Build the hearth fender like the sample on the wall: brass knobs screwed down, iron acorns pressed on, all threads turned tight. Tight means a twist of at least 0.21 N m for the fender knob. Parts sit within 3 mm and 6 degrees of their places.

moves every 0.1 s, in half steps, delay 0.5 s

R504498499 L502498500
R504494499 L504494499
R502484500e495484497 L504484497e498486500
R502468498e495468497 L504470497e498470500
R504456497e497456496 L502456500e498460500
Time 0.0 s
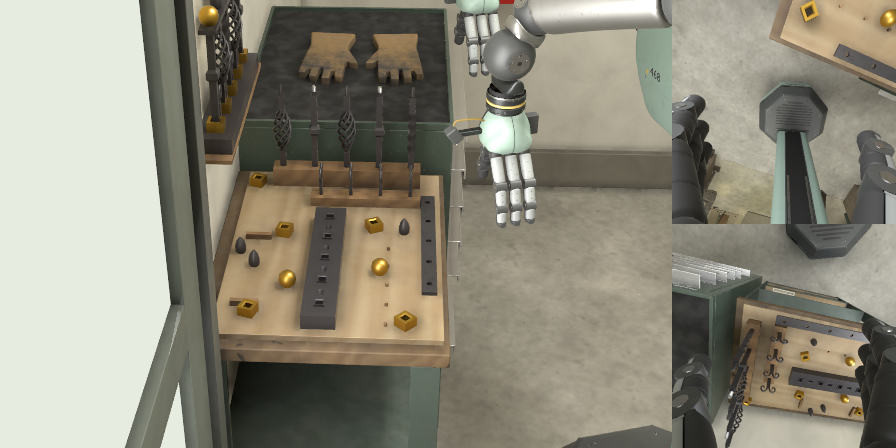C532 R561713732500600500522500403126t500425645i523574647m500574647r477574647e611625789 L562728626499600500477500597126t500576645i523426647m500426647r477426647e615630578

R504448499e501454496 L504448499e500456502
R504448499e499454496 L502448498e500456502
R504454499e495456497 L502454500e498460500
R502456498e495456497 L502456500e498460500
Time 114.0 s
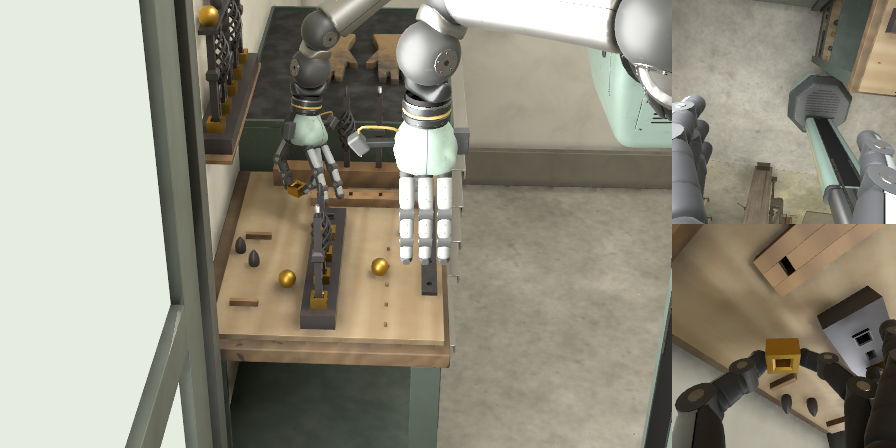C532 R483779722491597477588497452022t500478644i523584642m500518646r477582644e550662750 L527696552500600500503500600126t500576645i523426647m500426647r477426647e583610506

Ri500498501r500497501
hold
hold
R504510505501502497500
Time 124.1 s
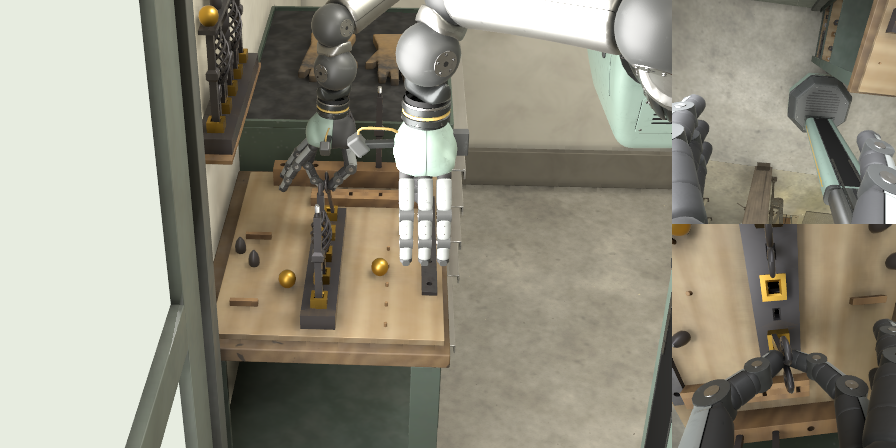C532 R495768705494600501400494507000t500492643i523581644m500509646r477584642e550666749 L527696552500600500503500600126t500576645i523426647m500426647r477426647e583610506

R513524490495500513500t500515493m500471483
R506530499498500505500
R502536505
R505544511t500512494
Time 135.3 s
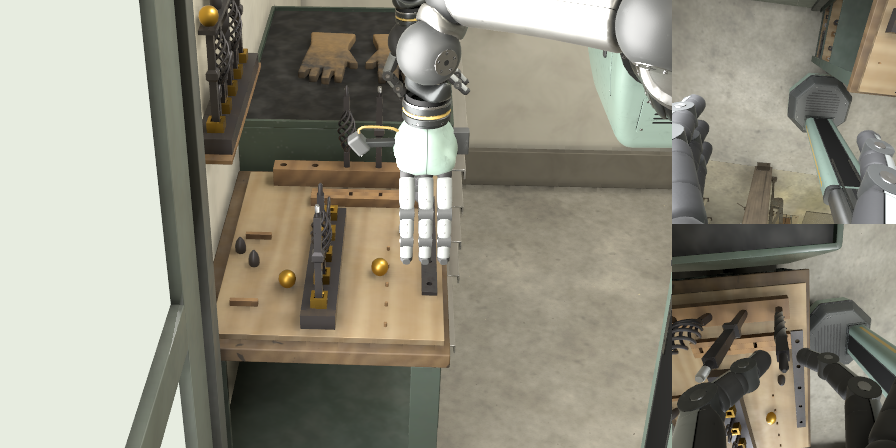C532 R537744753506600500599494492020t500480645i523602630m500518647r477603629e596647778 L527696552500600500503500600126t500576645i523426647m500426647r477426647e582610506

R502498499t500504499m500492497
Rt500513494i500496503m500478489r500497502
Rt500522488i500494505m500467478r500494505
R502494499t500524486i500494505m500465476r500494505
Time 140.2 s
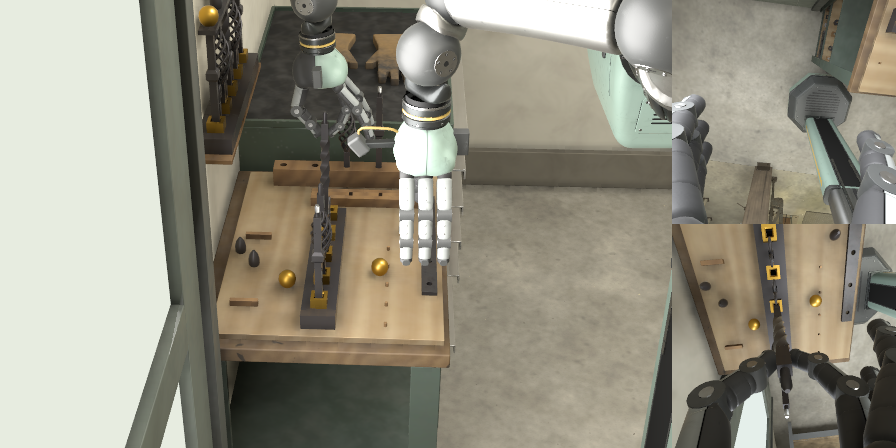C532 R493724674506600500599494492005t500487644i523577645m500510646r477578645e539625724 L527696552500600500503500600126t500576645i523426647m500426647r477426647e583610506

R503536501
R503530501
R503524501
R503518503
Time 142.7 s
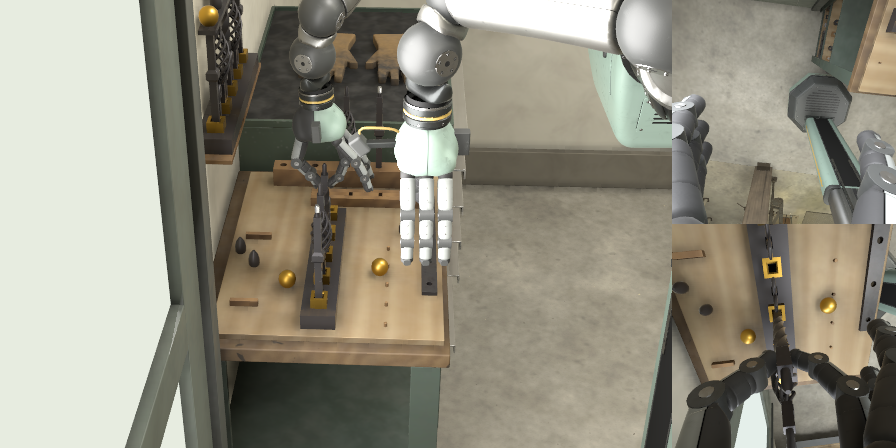C532 R493748672507600500599493491005t500487644i523577645m500510646r477578645e533638719 L527696552500600500503500600126t500576645i523426647m500426647r477426647e583610506

R503498503t500499500m500500499
R503488503t500497500m500502499
R503476503t500492500i500508496m500508499r500508496
R503470501t500488500i500516491m500511499r500514492
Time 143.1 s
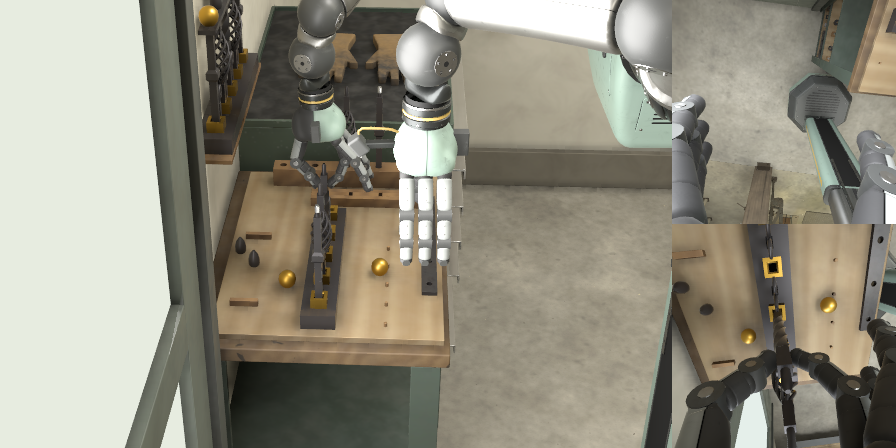C532 R493748672507600500599493491008t500486644i523577645m500512647r477578645e533638719 L527696552500600500503500600126t500576645i523426647m500426647r477426647e583610506

R503470503t500491500i500519488m500509500r500514492
R503472503t500495501i500515490r500513492
R503472503i500510493r500510493
R503472507i500506495r500509493
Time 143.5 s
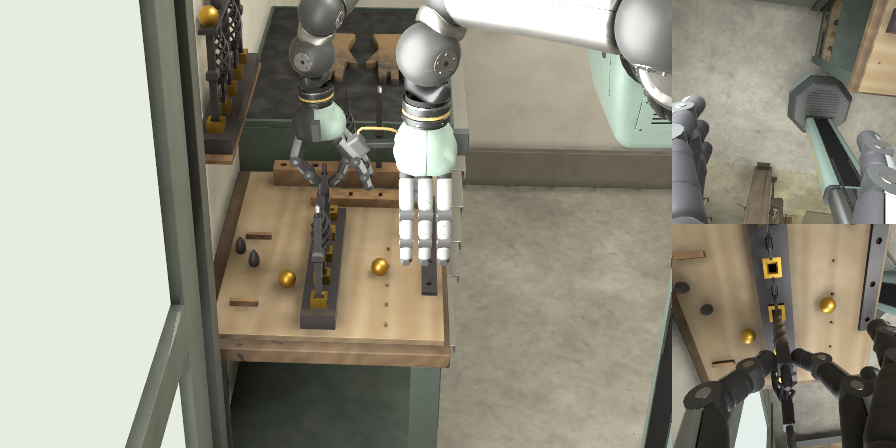C532 R493747672507600500599493491012t500484644i523577645m500514646r477578645e534638719 L526696552500600500503500600126t500576645i523426647m500426647r477426647e583610506

R504474514i500503497
R505482522r500504497
R507490530
R507496536i500502498
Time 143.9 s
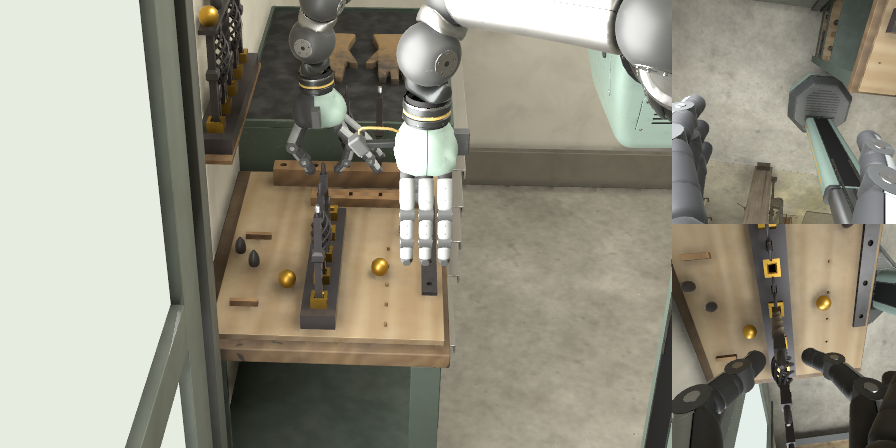C532 R493740672507600499599493491032t500474645i523599632m500524646r477596634e535634721 L527696552500600500503500600126t500576645i523426647m500426647r477426647e583610506

R507498536
R508498538i500502498
R509496542
R510496552
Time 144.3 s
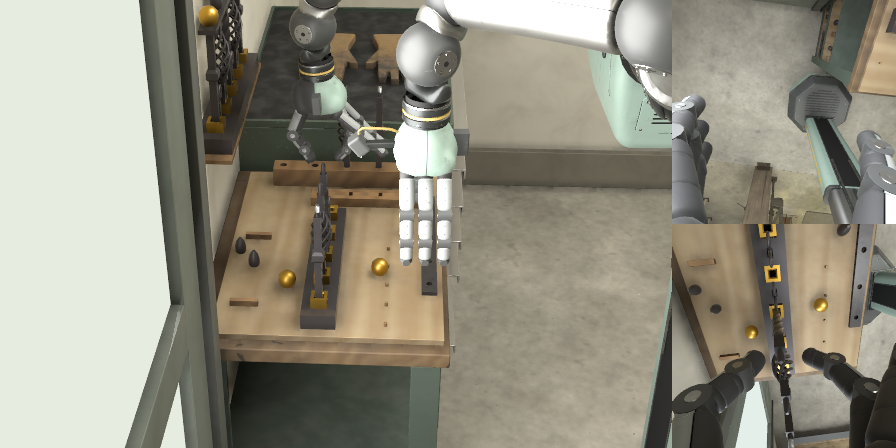C532 R493736675507600499599493491032t500474645i523598633m500524646r477603629e536632723 L527696552500600500503500600126t500576645i523426647m500426647r477426647e583610506

R511498565
R515498583e530494548
R516498598e537494554
R517500604e540498557
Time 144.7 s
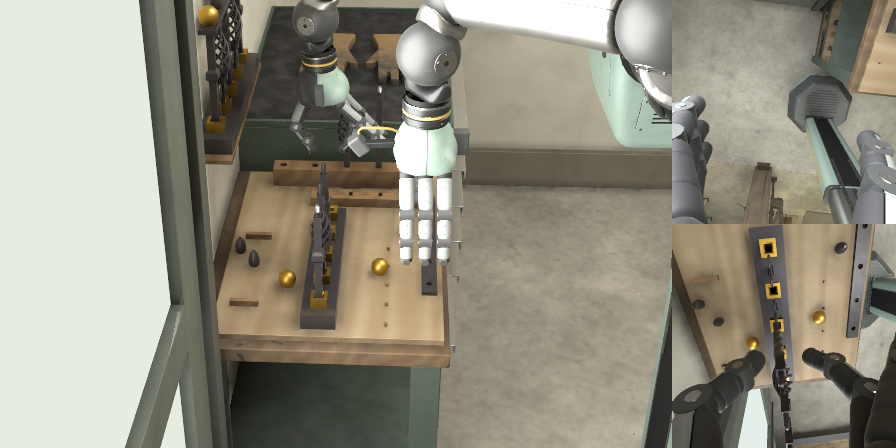C532 R494736683507600499599493491032t500474645i523596635m500524646r477603629e539631729 L527696552500600500503500600126t500576645i523426647m500426647r477426647e583610506

R517500604498500501500e540512557
R516498602e543522558
R517498604e541518550
R516500602e539508540
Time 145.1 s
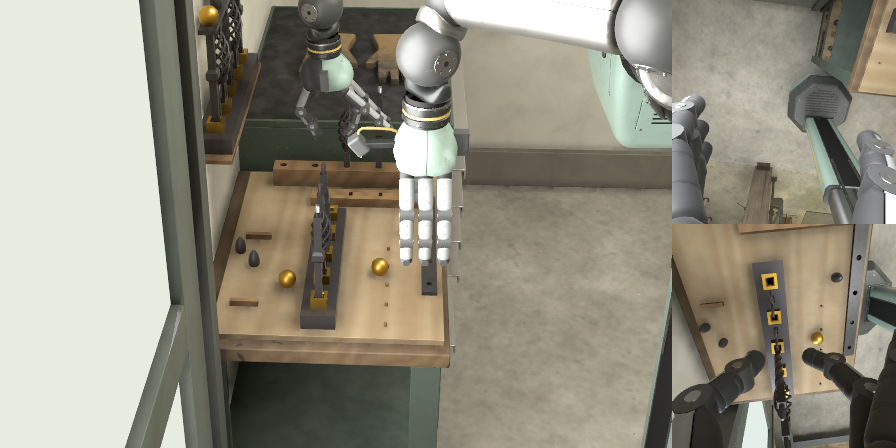C532 R497736702507600499599493491032t500474645i523595635m500524646r477603629e547630741 L527696552500600500503500600126t500576645i523426647m500426647r477426647e583610506

R515498600501498502500
R516498598
R516498596
R513500579
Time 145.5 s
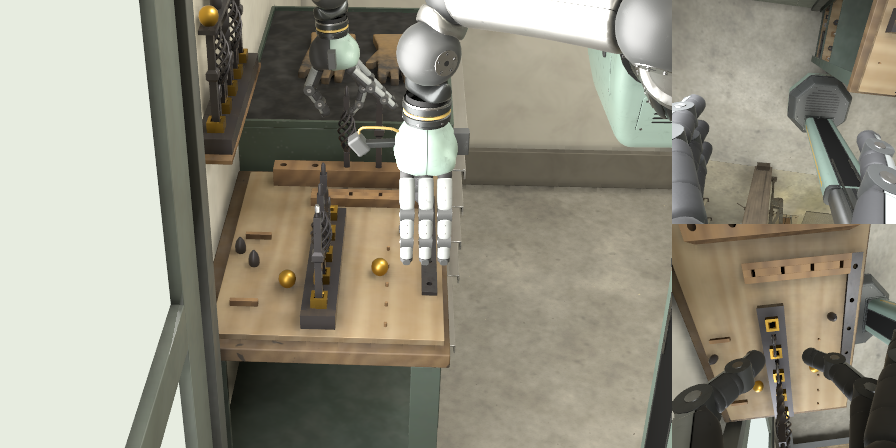C532 R500736722507600498599493491032t500474645i523595635m500524646r477603629e554632752 L527696552500600500503500600126t500576645i523426647m500426647r477426647e583610506

R510498559
R507498530
hold
hold
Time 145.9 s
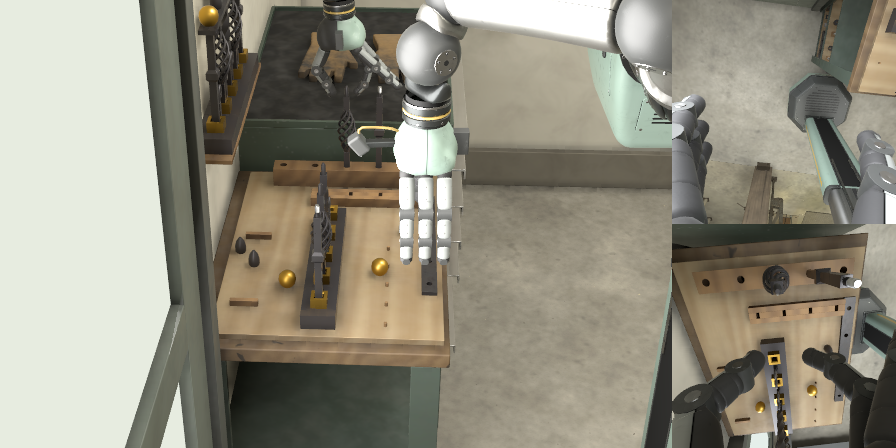C532 R504736746507600499599493492032t500474645i523595635m500524646r477603629e566634762 L527696552500600500503500600126t500576645i523426647m500426647r477426647e583610506

hold
hold
R502498499
R501498497
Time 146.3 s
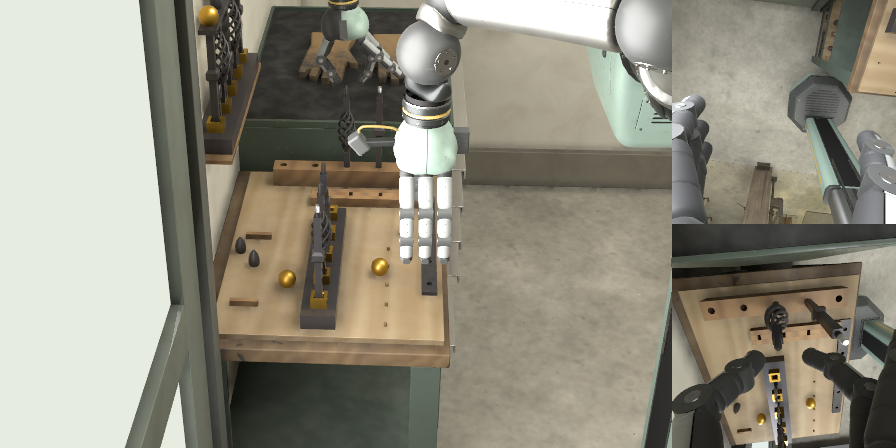C532 R505736755507600499599493492032t500474645i523595635m500524646r477603629e568635764 L527696552500600500503500600126t500576645i523426647m500426647r477426647e583610506

hold
R501498497
hold
hold
hold
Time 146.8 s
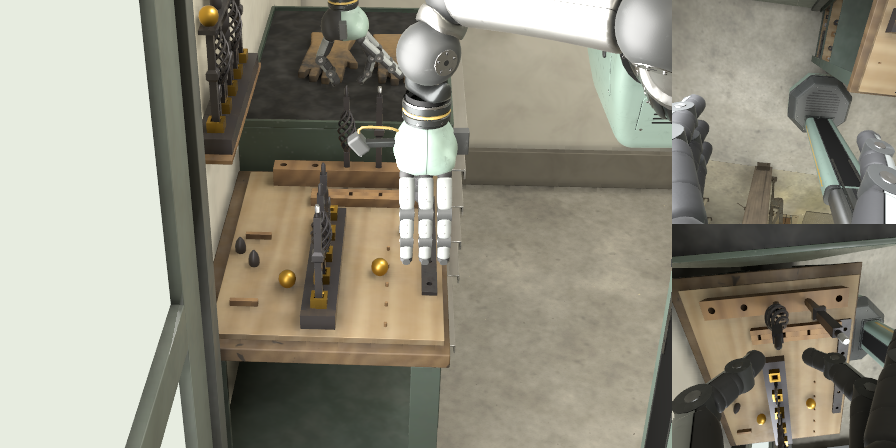C532 R505736754507600499599493492032t500474645i523595635m500524646r477603629e568635764 L527696552500600500503500600126t500576645i523426647m500426647r477426647e583610506

R501512502t500504500i500507494m500498501
R499528503t500506500m500496501e491522500
R500538504m500495500
R500540504501500502500t500506500m500494500
R501536502t500506500m500494500
